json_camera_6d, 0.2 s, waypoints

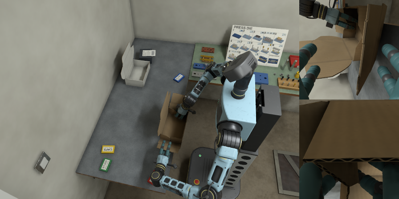R 205 116 1710, -28 50 82, -29 77 -57, 0, tips 19 -2 129, 19 12 129, -19 4 128, -19 -11 131. L 105 305 1456, 30 -62 73, 0 76 65, 90, tips 19 53 131, 19 -53 131, -19 -53 131, -19 53 131. Base. Camera 1462, -6 -61 -79
{"right": {"position": [0.205, 0.116, 1.710], "rotation": [0.915, 0.396, 0.072, -0.287, 0.768, -0.573], "gripper": 0.000, "thumb": [0.019, -0.002, 0.129], "index": [0.019, 0.012, 0.129], "middle": [-0.019, 0.004, 0.128], "ring": [-0.019, -0.011, 0.131]}, "left": {"position": [0.105, 0.305, 1.456], "rotation": [0.955, 0.194, -0.222, -0.003, 0.760, 0.650], "gripper": 0.090, "thumb": [0.019, 0.053, 0.131], "index": [0.019, -0.053, 0.131], "middle": [-0.019, -0.053, 0.131], "ring": [-0.019, 0.053, 0.131]}, "base": [0.000, 0.000, 0.000]}

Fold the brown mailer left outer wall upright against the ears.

{"right": {"position": [0.205, 0.122, 1.719], "rotation": [0.911, 0.404, 0.082, -0.291, 0.770, -0.567], "gripper": 0.000, "thumb": [0.021, 0.005, 0.127], "index": [0.019, -0.003, 0.124], "middle": [-0.019, -0.011, 0.119], "ring": [-0.019, 0.005, 0.124]}, "left": {"position": [0.118, 0.282, 1.496], "rotation": [0.955, 0.191, -0.226, 0.011, 0.741, 0.671], "gripper": 0.090, "thumb": [0.019, 0.052, 0.132], "index": [0.019, -0.053, 0.131], "middle": [-0.019, -0.053, 0.131], "ring": [-0.019, 0.053, 0.131]}, "base": [0.000, 0.000, 0.000]}
